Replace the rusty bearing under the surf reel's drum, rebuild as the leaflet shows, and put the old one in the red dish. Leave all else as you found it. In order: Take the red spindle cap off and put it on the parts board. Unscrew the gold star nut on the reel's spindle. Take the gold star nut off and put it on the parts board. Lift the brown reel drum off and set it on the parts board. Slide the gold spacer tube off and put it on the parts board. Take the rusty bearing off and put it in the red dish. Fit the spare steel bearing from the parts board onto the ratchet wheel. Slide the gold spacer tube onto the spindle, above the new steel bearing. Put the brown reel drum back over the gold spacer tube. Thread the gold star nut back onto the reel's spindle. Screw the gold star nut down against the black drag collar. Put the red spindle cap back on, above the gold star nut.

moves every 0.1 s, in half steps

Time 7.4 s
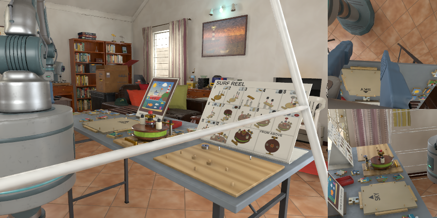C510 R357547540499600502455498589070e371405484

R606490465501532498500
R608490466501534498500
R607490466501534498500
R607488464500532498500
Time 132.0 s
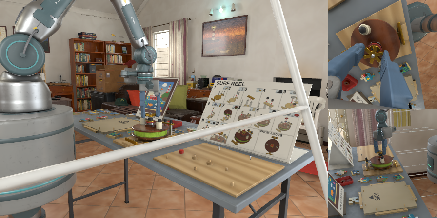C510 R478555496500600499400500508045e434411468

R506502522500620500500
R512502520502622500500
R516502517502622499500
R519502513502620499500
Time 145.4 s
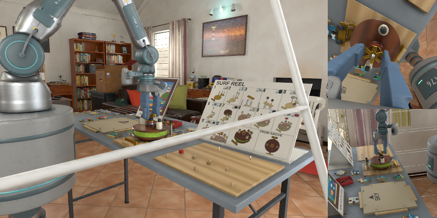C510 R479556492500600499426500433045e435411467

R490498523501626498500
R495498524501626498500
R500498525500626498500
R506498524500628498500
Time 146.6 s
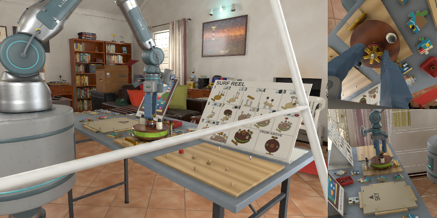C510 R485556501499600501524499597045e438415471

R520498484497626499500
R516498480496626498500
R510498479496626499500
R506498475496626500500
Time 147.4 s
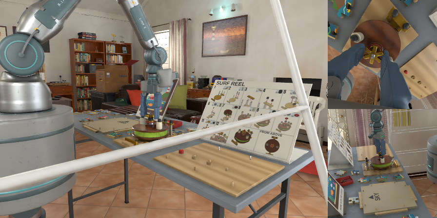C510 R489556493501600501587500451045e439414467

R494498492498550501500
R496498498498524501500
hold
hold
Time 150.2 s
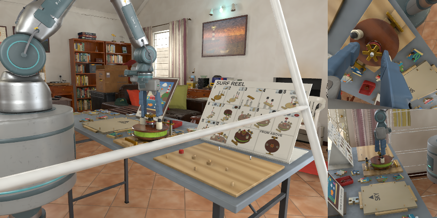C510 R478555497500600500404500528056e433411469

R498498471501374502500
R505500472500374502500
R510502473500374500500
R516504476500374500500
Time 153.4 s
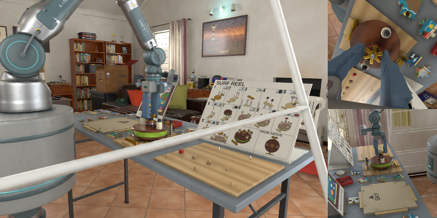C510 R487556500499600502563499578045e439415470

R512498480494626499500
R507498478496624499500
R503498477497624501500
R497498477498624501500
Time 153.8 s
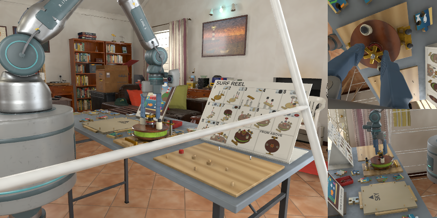C510 R489556495500600501600500501045e440415468

R493498478498620502500
R491498484498598502500
R492498491496568502500
R495498496498536501500
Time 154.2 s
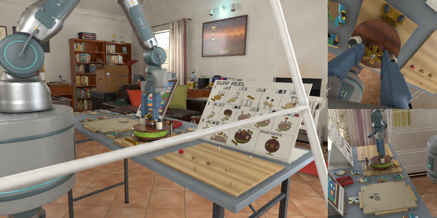C510 R488556492501600500577500437045e439414466

R497498500498514501500
hold
hold
R499498501500500500511
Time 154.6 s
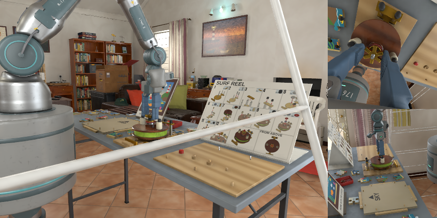C510 R488556492500600500573500432045e439414466

hold
hold
hold
R497496500500496500500
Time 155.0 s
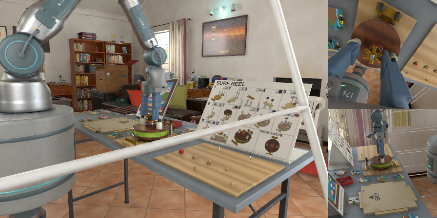C510 R488556492500600500573500432056e439414466

R503494500500480500500
R510490502500458500500
R512490511500422500500
R509492521500394500500
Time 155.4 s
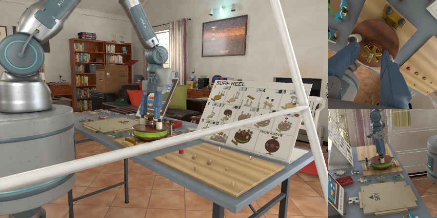C510 R490555493500600500590500456056e439414467

R503494527502378499500
R498496529502374500500
R491498528502374500500
R485498525502374500500
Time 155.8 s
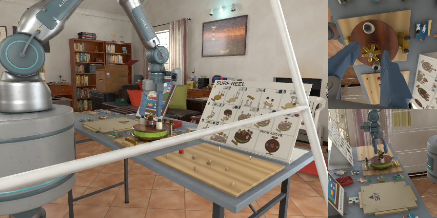C510 R490555498500600500595500531056e439415469

R478498520502376501500
R474498515503376500500
R473498510502374499500
R471496504502374499500
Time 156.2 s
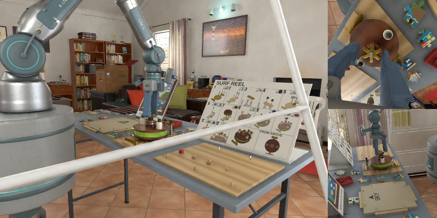C510 R486555502500600500526500597056e437414471

R469496499502374502500
R470498492502376502500
R474498486500376500500
R478498481500374500500
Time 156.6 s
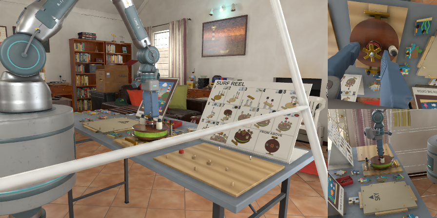C510 R480555501501600500441500581056e434412471

R480498477500374503500
R486498473501376502500
R493498470501376502500
R500498471501374502500
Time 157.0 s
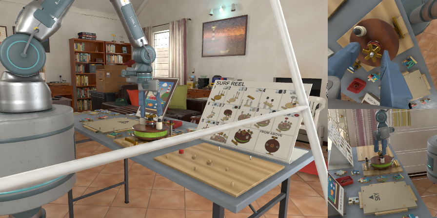C510 R477555497501600500401500517056e433410468

R504500472500374502500
R510504473500374500500
R515504476500374500500
R519504482500380500500
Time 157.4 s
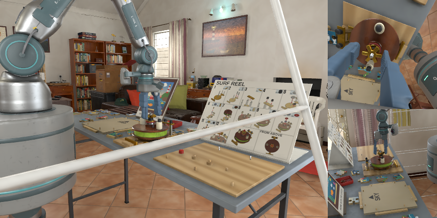C510 R479556491500600500433500426056e435411466

R519502494500404500500
R514500501500434500460
R506498504499468498460
R503498503499490498460
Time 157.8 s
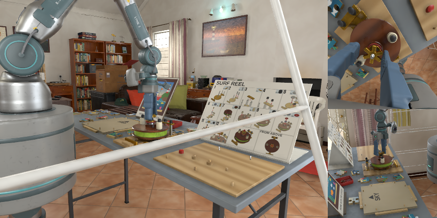C510 R482556490499600500477500403056e437412465

hold
R500498502500500500490
R500498502500500500490
R499498502500504500490
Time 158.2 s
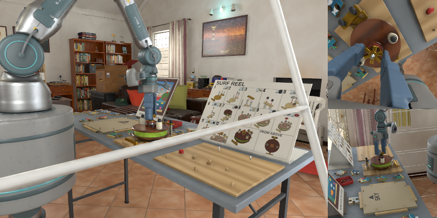C510 R482556490500600500479500402045e437412466

R497498503500522498500
R491498504500546498500
R486498508500578500500
R484498513500606500500
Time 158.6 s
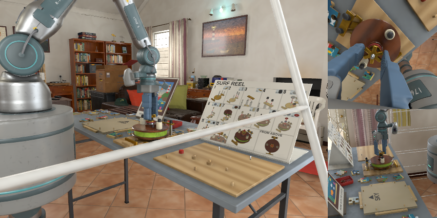C510 R481556490500600500451500413045e436412466

R485498518500620500500
R488498522500622500500
R493498524500622500500
R496498524500622500500
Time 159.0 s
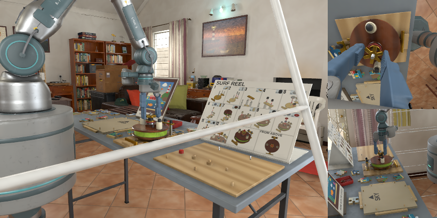C510 R478556494500600499402500478045e434412468

R502498525500622498500
R507498524502622498500
R512498522501622498500
R516498519501622497500
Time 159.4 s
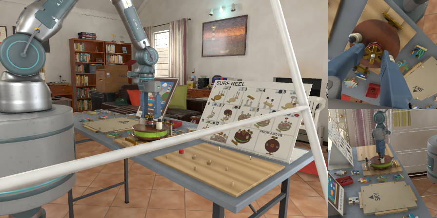C510 R479556499499600499419499559045e435413470

R520498515500622497500
R522498511500622497500
R524498506497622496500
R525498501497622497500
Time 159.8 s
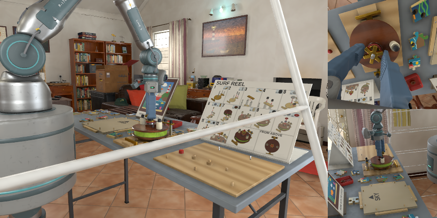C510 R483556501499600500491499600045e437414471

R522498496498622498500
R521498492498622498500
R519498487497620497500
R516498484496616498500
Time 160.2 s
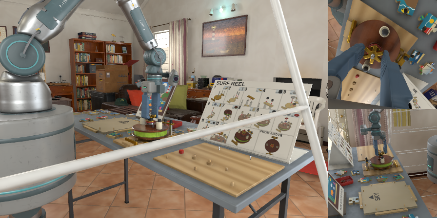C510 R488556500500600501568499573045e439415470

R511498485496594498500
R506498489497568500500
R503498495497538501500
R500498496500520500490
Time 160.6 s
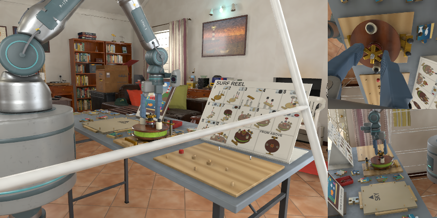C510 R489557497499600500594501533047e440415469

R498498499501508498490
R500498500500506500490
hold
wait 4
R500498500501504498510
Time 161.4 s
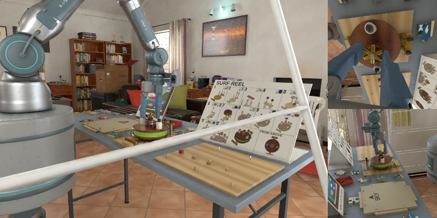C510 R489557497499600500595501531047e440415469

R500498500501504498509
hold
hold
R498490499
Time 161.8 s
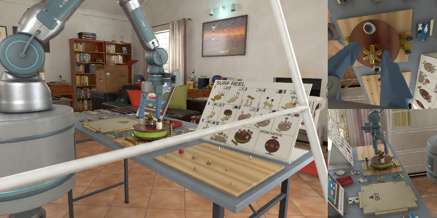C510 R489557497500600500595500530056e440415469

R500476500
R502456501
R503434499
R507432486500498500500
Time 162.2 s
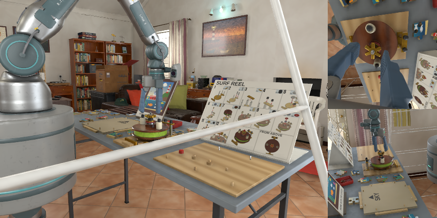C510 R490549497500600500596500530056e436412467

R517448468500492500500
R532480447501488498474
R546508427501482496500
R556526411501480496500
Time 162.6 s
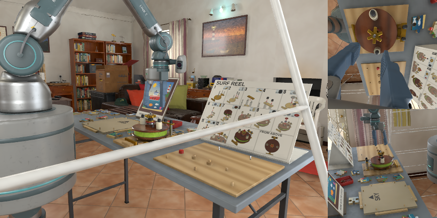C510 R495543490501600501594499535055e435410460

R559530406501478496500
R559532404501476496500
R558534406502476494500
R554546414502478494500
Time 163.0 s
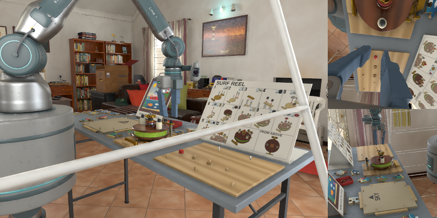C510 R507550471503600503586496550030e445414452

R548562426502480494500
R533572444499486496500
R519572467
R507560486499498497500
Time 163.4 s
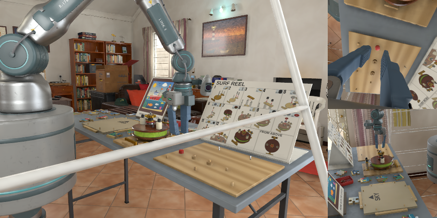C510 R516564456505600504580494560030e456423447

R501542496
R498522499
hold
hold
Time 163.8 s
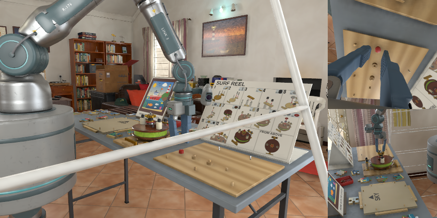C510 R517571456505600504579493560030e460427447

hold
hold
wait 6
R497510501
R497526501
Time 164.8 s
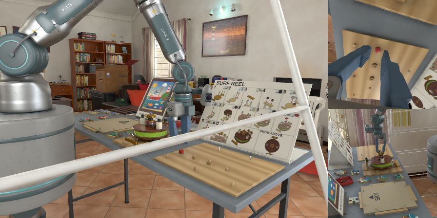C510 R516572456505600504579493560030e460427447

R497540501
R496542499
R494532498
R492520497
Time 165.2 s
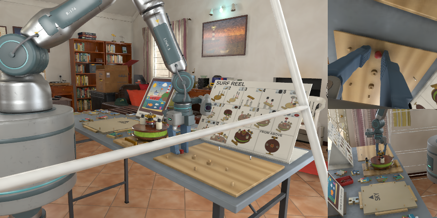C510 R516580455505600504579493560030e465433447

R494506498
hold
hold
R498500499500500500470
hold
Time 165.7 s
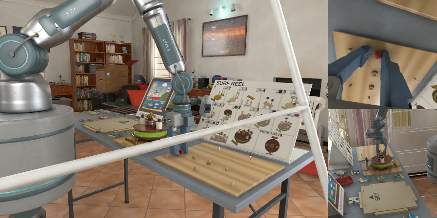C510 R516581455505600504579493560029e465433447

hold
hold
hold
hold
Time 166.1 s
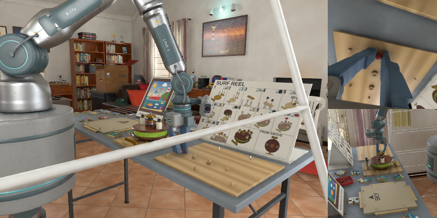C510 R516581455505600504579493560016e465433447

R498484499
R498462499
R495430502
R490406509
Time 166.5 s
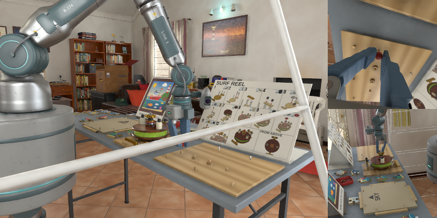C510 R516571455506600504579493560016e461429447

R479394525
R468398542
R452414561
R441436576
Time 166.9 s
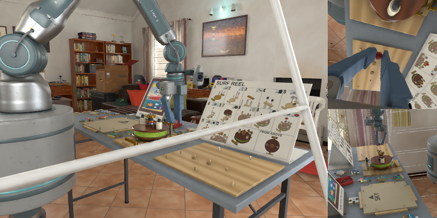C510 R509553465506600504579493560016e447415450

R432458588
R430472593
R429480595
R431482592
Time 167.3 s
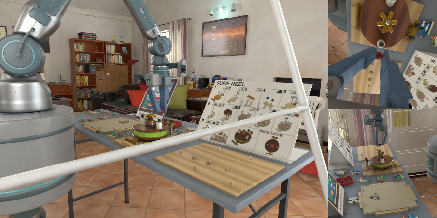C510 R495547484506600504579493560016e436409458

R439486580
R452488564
R465492544
R476494528
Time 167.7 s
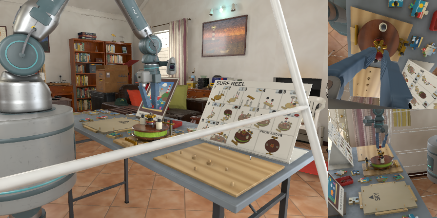C510 R486545496506600504579493560016e430407463

hold
R496496505500500500500
R498498499
R498498499
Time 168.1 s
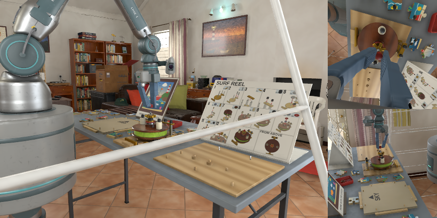C510 R486545497505600504579493560016e429407464

hold
hold
hold
R501498498
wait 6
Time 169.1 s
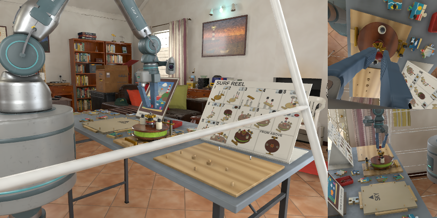C510 R486545497506600504579493560016e430407464

R496510499
R494520498
R496524499
R496520499
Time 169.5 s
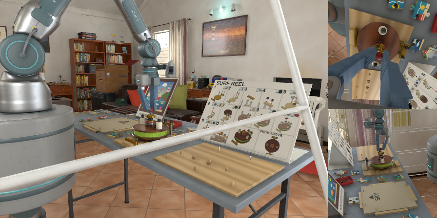C510 R485549497505600504579493560016e431409465

R498516499
R498514499
R498512499
R498508499
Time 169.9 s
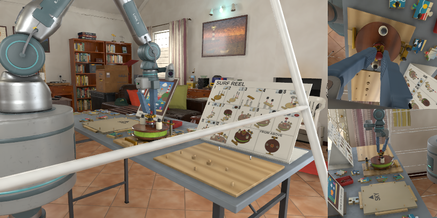C510 R485552497506600504579493560016e433410466

R499506497
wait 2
R499502497
R498500499
R498496499
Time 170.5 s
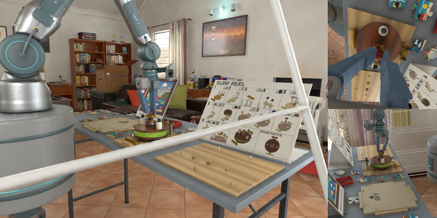C510 R485552497505600504579493560016e433410466

R498494499
hold
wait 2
R499492497500500500514
hold
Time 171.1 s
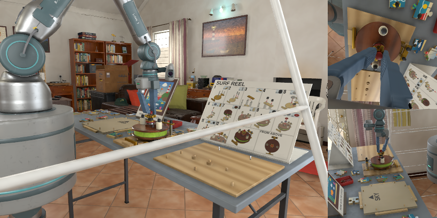C510 R485552497506600504579493561018e433410466

hold
R498496499
R498492499
R501480503
